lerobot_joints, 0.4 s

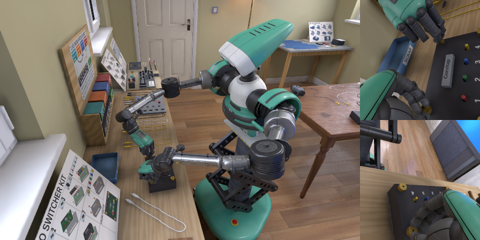R joints 91 17 -84 52 118 -91 -98, 555 -52 82, 0 0 -100, -66 75 0, 5, tips 15 37 124, 24 57 125, 6 57 125, -10 40 66, -21 39 59. L joints 104 46 -108 91 106 -39 -24, 576 115 75, 1 0 -100, -50 87 0, 4, tips 15 -37 124, 23 -58 126, 6 -54 124, -10 -40 66, -21 -39 59. Torso joints 188. Base. Camera 713 768 805, -31 -78 -54, -93 37 1
{"right_j1.pos": 91.2, "right_j2.pos": 17.4, "right_j3.pos": -84.5, "right_j4.pos": 51.7, "right_j5.pos": 117.6, "right_j6.pos": -91.1, "right_j7.pos": -98.3, "right_grip.pos": 5, "right_thumb_x.pos": 15.0, "right_thumb_y.pos": 37.0, "right_thumb_z.pos": 124.3, "right_index_x.pos": 23.8, "right_index_y.pos": 57.1, "right_index_z.pos": 125.5, "right_middle_x.pos": 6.0, "right_middle_y.pos": 56.6, "right_middle_z.pos": 125.5, "right_ring_x.pos": -9.8, "right_ring_y.pos": 40.3, "right_ring_z.pos": 65.7, "right_little_x.pos": -21.5, "right_little_y.pos": 39.0, "right_little_z.pos": 59.3, "left_j1.pos": 104.5, "left_j2.pos": 46.1, "left_j3.pos": -107.6, "left_j4.pos": 91.2, "left_j5.pos": 105.9, "left_j6.pos": -39.4, "left_j7.pos": -23.6, "left_grip.pos": 4, "left_thumb_x.pos": 15.2, "left_thumb_y.pos": -37.1, "left_thumb_z.pos": 124.3, "left_index_x.pos": 23.5, "left_index_y.pos": -58.1, "left_index_z.pos": 125.9, "left_middle_x.pos": 6.3, "left_middle_y.pos": -53.6, "left_middle_z.pos": 123.8, "left_ring_x.pos": -9.5, "left_ring_y.pos": -40.2, "left_ring_z.pos": 65.6, "left_little_x.pos": -21.2, "left_little_y.pos": -39.2, "left_little_z.pos": 59.4, "t1.pos": 188.5, "forward.pos": 0.0, "left.pos": 0.0, "turn_left.pos": 0.0}

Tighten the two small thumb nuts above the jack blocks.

{"right_j1.pos": 91.2, "right_j2.pos": 17.5, "right_j3.pos": -84.4, "right_j4.pos": 51.9, "right_j5.pos": 117.6, "right_j6.pos": -91.1, "right_j7.pos": -98.2, "right_grip.pos": 5, "right_thumb_x.pos": 14.6, "right_thumb_y.pos": 36.9, "right_thumb_z.pos": 123.9, "right_index_x.pos": 23.3, "right_index_y.pos": 57.0, "right_index_z.pos": 125.4, "right_middle_x.pos": 6.7, "right_middle_y.pos": 56.1, "right_middle_z.pos": 124.9, "right_ring_x.pos": -9.9, "right_ring_y.pos": 40.7, "right_ring_z.pos": 65.8, "right_little_x.pos": -21.0, "right_little_y.pos": 39.1, "right_little_z.pos": 59.2, "left_j1.pos": 107.6, "left_j2.pos": 46.7, "left_j3.pos": -110.7, "left_j4.pos": 93.8, "left_j5.pos": 102.7, "left_j6.pos": -37.1, "left_j7.pos": -15.7, "left_grip.pos": 10, "left_thumb_x.pos": 15.3, "left_thumb_y.pos": -37.1, "left_thumb_z.pos": 124.3, "left_index_x.pos": 23.5, "left_index_y.pos": -54.2, "left_index_z.pos": 124.9, "left_middle_x.pos": 7.3, "left_middle_y.pos": -69.2, "left_middle_z.pos": 130.3, "left_ring_x.pos": -9.5, "left_ring_y.pos": -40.2, "left_ring_z.pos": 65.6, "left_little_x.pos": -20.7, "left_little_y.pos": -38.6, "left_little_z.pos": 58.6, "t1.pos": 188.5, "forward.pos": 0.1, "left.pos": 0.1, "turn_left.pos": 0.0}
